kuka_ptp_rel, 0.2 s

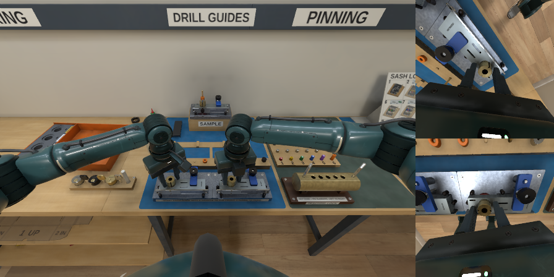R joints 80 27 -95 97 79 -81 -121, 447 -78 76, 0 0 -100, 21 -98 0, 37. L joints 66 34 -77 101 70 -92 102, 446 122 77, 1 0 -100, -61 79 -1, 37. Torso joints 461. Base. Head 0 41. Camera 113 0 547, 75 0 -66, 0 -100 0

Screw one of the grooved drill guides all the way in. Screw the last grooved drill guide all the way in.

R: PTP_REL {A1 0.50, A2 -0.15, A3 -0.70, A4 -0.24, A5 0.57, A6 0.49, A7 -23.44}
L: PTP_REL {A1 -2.08, A2 -0.51, A3 2.60, A4 -0.10, A5 -1.51, A6 -1.68, A7 22.64}
